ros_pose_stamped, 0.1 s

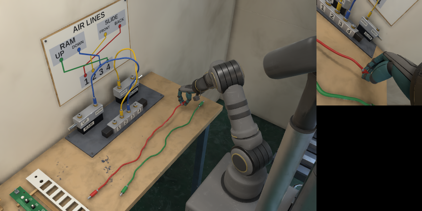R 478 -235 904, 7 6 -100, 100 -7 6, 8, tips 13 28 104, 17 49 106, 4 49 105. Base. Camera -116 695 1900, 46 -57 -68, -78 -62 0
pose: {position: {x: 0.4778, y: -0.2347, z: 0.9037}, orientation: {x: -0.731, y: -0.680, z: -0.046, w: 0.000}}
gripper: {position: 0.0083}
thumb: {thumb_x: 0.0128, thumb_y: 0.0278, thumb_z: 0.1043}
index: {index_x: 0.0172, index_y: 0.0488, index_z: 0.1056}
middle: {middle_x: 0.0036, middle_y: 0.0486, middle_z: 0.1051}
base: {forward: 0.0000, left: 0.0000, turn_left: 0.000}

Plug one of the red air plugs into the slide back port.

pose: {position: {x: 0.5099, y: -0.2342, z: 0.9368}, orientation: {x: -0.764, y: -0.622, z: -0.167, w: 0.033}}
gripper: {position: 0.0000}
thumb: {thumb_x: 0.0148, thumb_y: 0.0466, thumb_z: 0.0974}
index: {index_x: 0.0167, index_y: 0.0367, index_z: 0.1009}
middle: {middle_x: 0.0039, middle_y: 0.0419, middle_z: 0.1021}
base: {forward: 0.0001, left: -0.0001, turn_left: 0.000}
